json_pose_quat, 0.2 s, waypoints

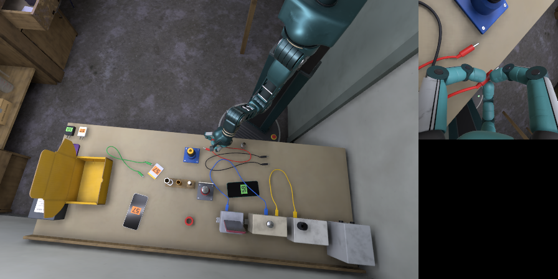R 422 -102 55, 18 -47 -87, -64 -72 25, 10, tips 0 -13 136, 10 6 136, -12 7 136. Base. Camera 688 71 1072, -24 -17 -95, -61 80 1
{"arm": {"position": [0.422, -0.102, 0.055], "rotation": [0.197, 0.913, -0.314, 0.169], "gripper": 0.010, "thumb": [0.000, -0.013, 0.136], "index": [0.010, 0.006, 0.136], "middle": [-0.012, 0.007, 0.136]}, "base": [0.000, 0.000, 0.000]}

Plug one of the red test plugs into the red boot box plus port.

{"arm": {"position": [0.422, -0.102, 0.081], "gripper": 0.000, "thumb": [0.000, -0.011, 0.134], "middle": [-0.009, 0.003, 0.133]}}
